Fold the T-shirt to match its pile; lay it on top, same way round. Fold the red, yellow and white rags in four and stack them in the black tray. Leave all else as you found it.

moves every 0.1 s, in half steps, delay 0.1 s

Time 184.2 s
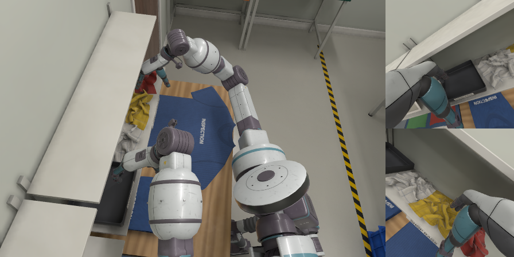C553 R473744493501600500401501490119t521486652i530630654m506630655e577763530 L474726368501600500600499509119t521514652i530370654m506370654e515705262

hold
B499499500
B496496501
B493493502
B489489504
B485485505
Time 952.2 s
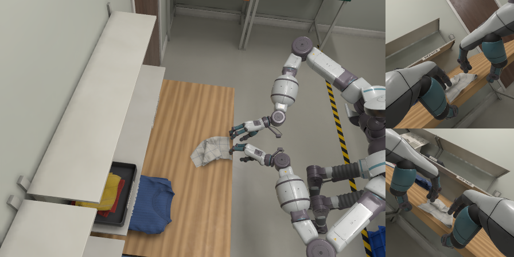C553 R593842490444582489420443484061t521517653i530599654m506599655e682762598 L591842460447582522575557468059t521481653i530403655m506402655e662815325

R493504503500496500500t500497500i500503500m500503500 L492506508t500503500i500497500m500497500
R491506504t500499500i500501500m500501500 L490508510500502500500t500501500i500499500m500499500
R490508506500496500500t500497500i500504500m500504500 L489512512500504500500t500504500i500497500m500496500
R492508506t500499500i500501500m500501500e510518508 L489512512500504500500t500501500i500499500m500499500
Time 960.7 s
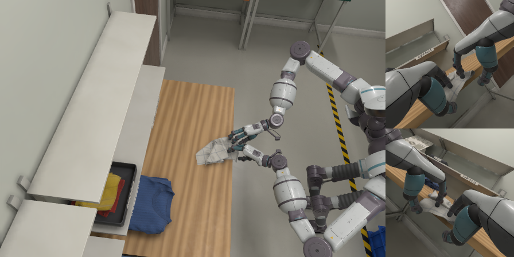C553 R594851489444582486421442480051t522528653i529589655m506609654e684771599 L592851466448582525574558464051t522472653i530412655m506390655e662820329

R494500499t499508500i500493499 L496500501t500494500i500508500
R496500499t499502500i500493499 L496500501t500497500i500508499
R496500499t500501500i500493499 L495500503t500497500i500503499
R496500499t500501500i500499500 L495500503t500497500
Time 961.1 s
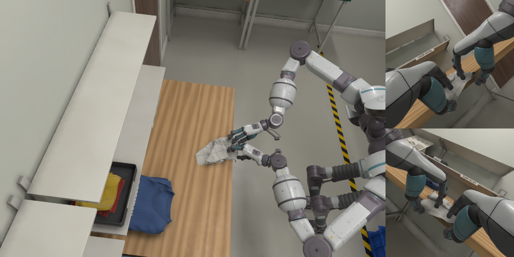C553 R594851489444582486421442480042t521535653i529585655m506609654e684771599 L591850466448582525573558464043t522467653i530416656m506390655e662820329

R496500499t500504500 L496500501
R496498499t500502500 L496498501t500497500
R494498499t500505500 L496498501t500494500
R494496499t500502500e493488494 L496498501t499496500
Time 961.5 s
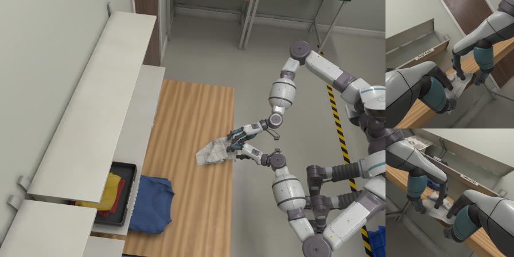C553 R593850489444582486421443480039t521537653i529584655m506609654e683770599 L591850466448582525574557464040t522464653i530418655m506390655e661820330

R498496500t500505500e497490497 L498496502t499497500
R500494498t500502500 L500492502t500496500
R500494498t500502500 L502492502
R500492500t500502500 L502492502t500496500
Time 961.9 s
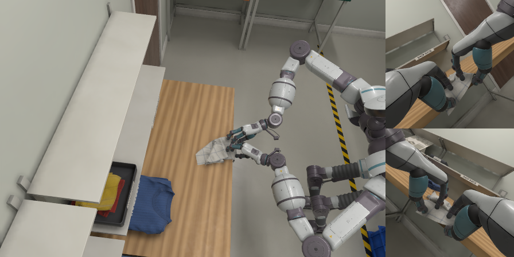C553 R592849488444582486421443480035t522541653i529584655m506609654e682769598 L590849467448582525574557464034t521459654i530418655m506390655e661819330

R500494500 Lt500496500
Rt500502500 Lt500496500
Rt500502500 Lt500496500
Lt500496500
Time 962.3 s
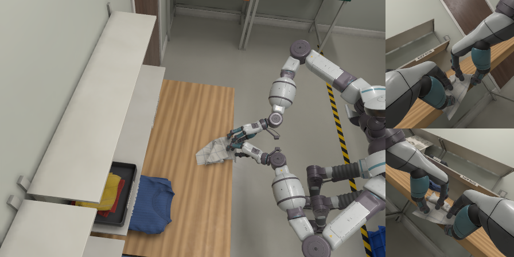C553 R592848488444582486421443480033t522543653i529584655m506609654e683768598 L590848467448582525574557464030t522454654i530418655m506390655e661819330

Rt500502500 Lt500496500
Lt500496500
Rt499502500 Lt500496500
Rt499502500 Lt499495500
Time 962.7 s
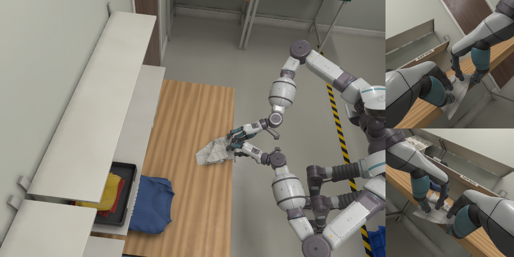C553 R592848488444582486421443480031t522545653i529584655m506609654e683768598 L590848467448582525574557464025t522450654i530418655m506390655e661819330

Lt500492497i500505499m500503499
Rt500502500 Lt500500499i500501500m500500499
Rt500502500 Lt500499500i500503500m500503500
Rt500502500 Li500504500m500505500
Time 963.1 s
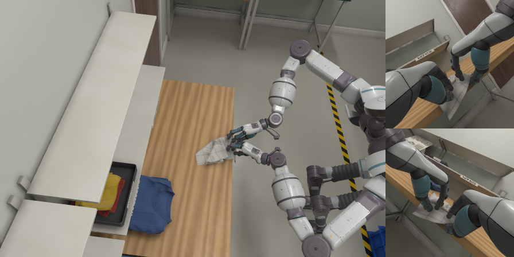C553 R592848488444582486421443480029t521547653i529584655m506609654e683768598 L590848467448582525574557464018t522444652i530420654m506392654e661819330

Rt500502500 Lm500505500
Rt500502500 Li500505500m500505500
Rt500503500 Li500504500m500505500
Rt500501499i500497499m500499500 Lt500509500i500504500m500505500
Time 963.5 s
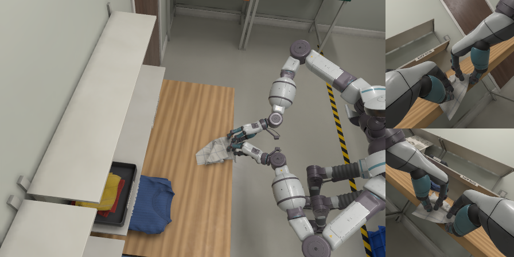C553 R592848488444582486421443480027t521549653i529584655m506609654e683768598 L590848467448582525574557464013t521444653i530425654m506398654e661819330

R500498500t501510496i500490498m500495500 L500500498t500510500i500504500m500505500
Rt502518492i500485496m500491499 L502498498t500512500i500499500m500506500
R500496502500500498500t502519492i500486496m500491499 L504498499m500508500
R499494504 L507498497500500498500t500509500i500493500m500518500
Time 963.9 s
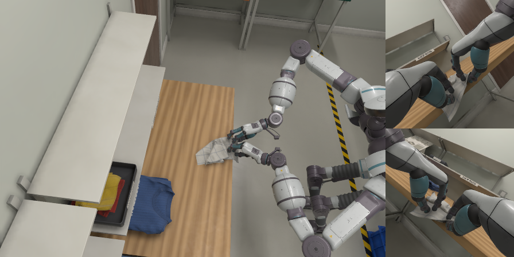C553 R592848488445582486420443480011t522558650i530576653m506602654e683768598 L590848467448582525574557464018t521455653i530428654m506405654e661819330

R499492504500500498500i500489497 L507498495498500498500m500514500
R501494504501500496500m500498500 L507498497498500498500t500506500i500495500
R501494504t501505498i500493498m500495501 L507498497498500498500t500507500i500494500m500499500
R500494502501500496500t500488502i499500500m500488501 L507498497498500498500t500502500i500498500m500499500
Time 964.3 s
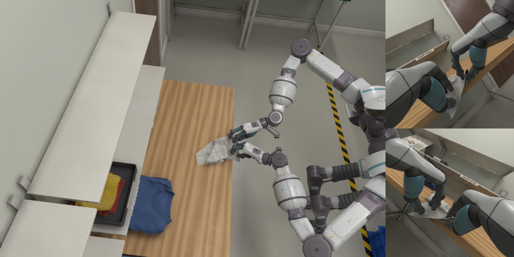C553 R592847489446583486419444480008t522559650i530576653m506599653e684766599 L592847466449583524574556464021t521462653i530422654m506420654e661818329

R500496502501500496500t499475503i500509501m500488501 L507498497498500498500t500504500i500496500m500497500e497490497
R500496502503500497500t499477503i500505501m500487500 L507500497499500496500t500501500i500499500m500499500e496490499
R500498502501500496500t499482502i500507501m500495500 L507500497t500505500i500495500m500496500e496490499
R498498502501500496500t500494501i500501501m500498500 L505500497498500498500t500501500i500499500m500499500e498494500
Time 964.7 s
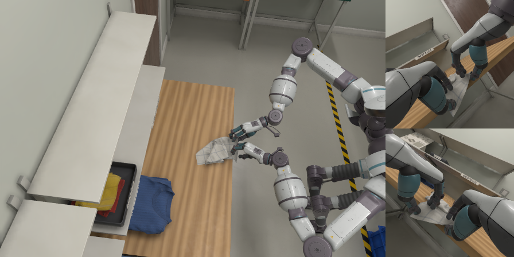C553 R592846490448585487418447479024t522539652i530581654m506585655e684764599 L593847466451584524576554463029t521466653i530417654m506417654e661817329

R497500503501500494500t500495500i500504500m500504500 L505500497499500496500t500504500i500496500m500496500
R496500501501500494500t500499500i500501500m500501500 L504502499497498495500t500501500i500499500m500499500
R492500500502502492500t500496500i500504500m500504500 L504504499497498495500t500505500i500496500m500496500
R489500502502502492500t500499500i500501500m500501500 L504506499497498495500t500501500i500499500m500499500
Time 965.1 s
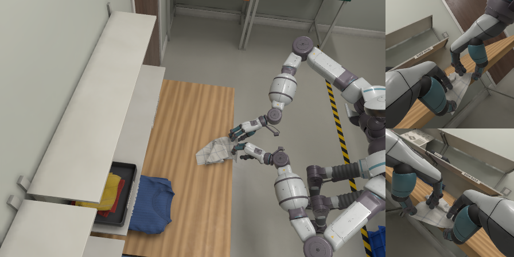C553 R592846490452587488416450479033t521531653i530585655m506585655e683761598 L595847465454586522577551463035t521470653i530414654m506414655e660816329

R489502502502502492500t500496500i500504500m500504500 L503506497497498495500t500504500i500496500m500496500
R489504502501502494500t500499500i500501500m500501500 L502506498497500495500t500501500i500499500m500499500
R489502502501500496500t500496500i500504500m500504500 L502506500499500496500t500504500i500496500m500496500
R494502501501500496500t500496500i500504500 L500506500t501507500i500494500m500494500
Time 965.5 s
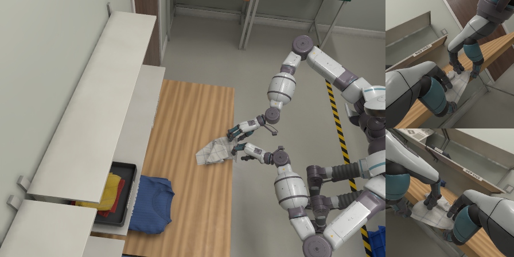C553 R590846491456589489413455480039t521528653i530588655m506588655e681759596 L595849465456588520579548463042t521473653i530411654m506411655e660815329

R498504500i500503500m500503500 L500504500t501510500i500490500m500490500
R498506500 L500504500t500511500i500489500m500489500
R498508500 L500506500t500509500i500492500m500492500
R500508500 L498506500
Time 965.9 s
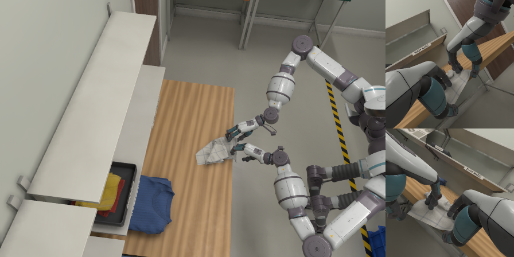C553 R589847491458590490412456479046t521525653i530591655m506591655e681759596 L596850465457588520580547463061t521482653i530401655m506401655e660816329

R500508502 L498504500
R500506502 L500504500
R500506500
L500502500
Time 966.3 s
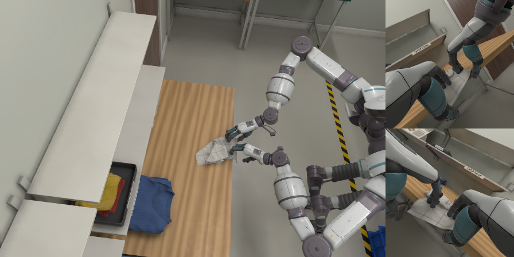C553 R589849491457590489412456479046t521525653i530591655m506591655e680761596 L595851465457588520580547463070t521487653i530397655m506397655e660816329

L500502500
hold
hold
hold
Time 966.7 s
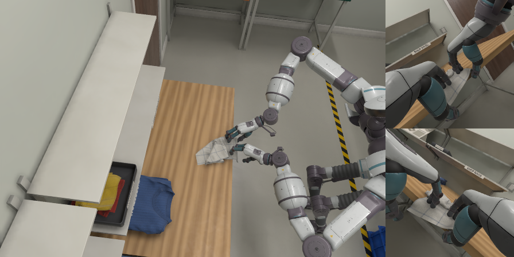C553 R589849491457590490412456479046t521525653i530591655m506591655e680761596 L595851465457588520580548463070t521487653i530397655m506397655e660816329

R500502500 L500502500
R500504500
hold
hold
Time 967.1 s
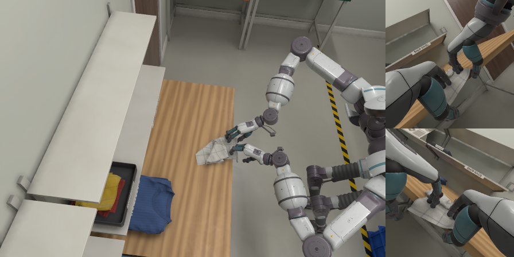C553 R589850491457590490412456479046t521525653i530591655m506591655e680761596 L595851465457588520580548463070t521487653i530397655m506397655e660817329

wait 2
L500502500
R500502500 L500504500
hold
L498502500498500498500
hold
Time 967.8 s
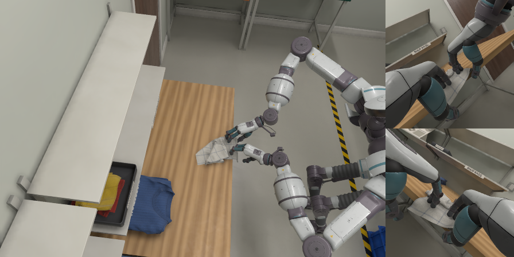C553 R589850491457590490413456479046t521525653i530591655m506592655e680761596 L596852464457588520580548463070t521487653i530397655m506396655e660817329

hold
hold
Lm501500500
hold
R498504502
Lm500501500
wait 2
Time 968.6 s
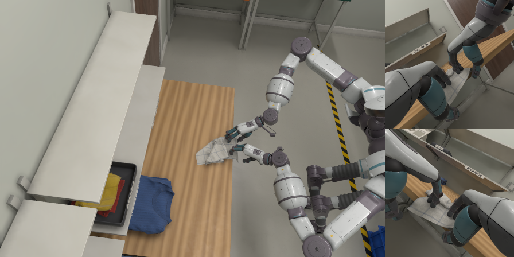C553 R589850491457590489413456479046t521525653i530591655m506592654e680762596 L595852464457588520580547463071t521488653i530397655m506396654e660816329

hold
L498502502
Rt501499500i500501500m499500500 L496502501m499502500
L491502502
Rm499501500 L487504501
R498504502t500498500i500502500m500501500 L485504501
Rm500502500 L485504501e493492503
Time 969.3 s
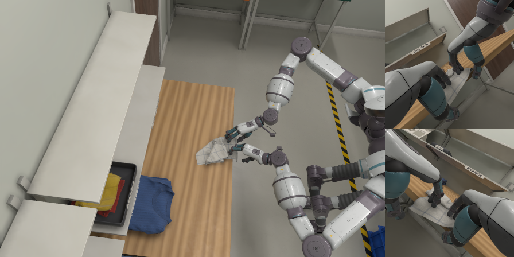C553 R589850491457590490413456479047t522524653i530592655m505592654e680762596 L594851465457588520580547463070t521488653i530397655m505397654e660816330

R496504501t500498500i500502500m500502500 L484504500
L482504500
Rt500498500i500501500m501502500 L481502502t500499500i500501500
R496504501i500501500m501502500 L483502502t500498500i500502500m500502500
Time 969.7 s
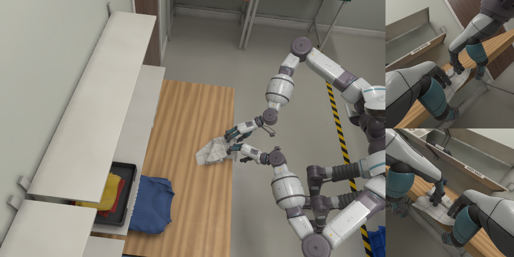C553 R588850491457590490413456479052t521522653i530594655m505594654e680762596 L591852465457588520580547463070t521488653i530397655m505397654e658815331

Ri500501500m501503500 L483502502t500497500m500501500
R496502501t500498500i500502500 L483502502t500493500i500504500m500502500
Rm500502501 L483502502t500499500i500501500m500500501
R496502501i500502500 L485502501t500496500i500503500m500502500
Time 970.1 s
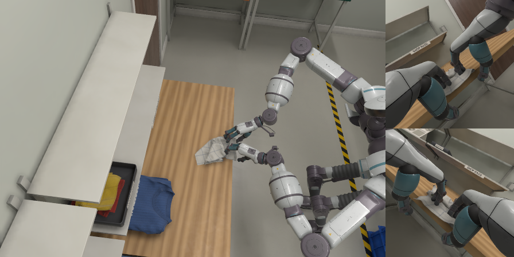C553 R588851491457590490413456479055t521521653i530596655m506597654e680762596 L588851465457588520580547463065t521485653i530399655m505398654e658815331

R496502501t500499500 L485502501t500501500i499500500
L487502501i500501500m500502500
Rm499500500 L489502502t500501500
R498502500 L493502503m500501501
